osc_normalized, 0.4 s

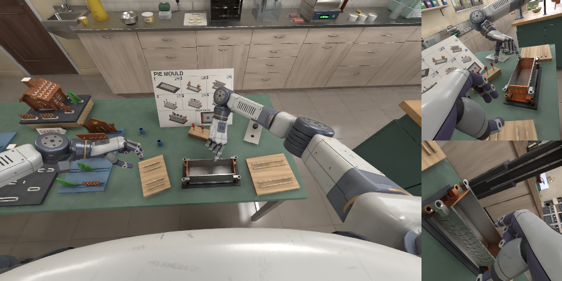R 495 -33 128, -8 38 -92, -100 -8 5, 71, tips 15 -12 123, 15 105 124, 6 44 75, -10 41 66, -21 39 60. L 413 261 199, -14 -45 -88, -60 75 -28, 33, tips 15 -23 124, 24 -71 125, 6 -71 125, -10 -40 66, -21 -39 60. Base. Head -3 55. Camera 122 -4 725, 57 -3 -82, -5 -100 0

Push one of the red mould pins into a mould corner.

[0.175, -0.067, -0.018, 0.020, -0.018, -0.370, 0.12, 0.001, 0.093, 0.000, 0.000, -0.059, 0.007, 0.000, 0.000, 0.000, 0.000, 0.000, 0.000, 0.000, 0.000, 0.000, 0.000, 0.000, 0.000, 0.000, 0.000, 0.000, 0.31, 0.000, 0.000, 0.000, 0.000, 0.000, 0.000, 0.000, 0.000, 0.000, 0.000, 0.000, 0.000, 0.000, 0.000, 0.000, 0.000, 0.000, 0.000, 0.000, 0.000]
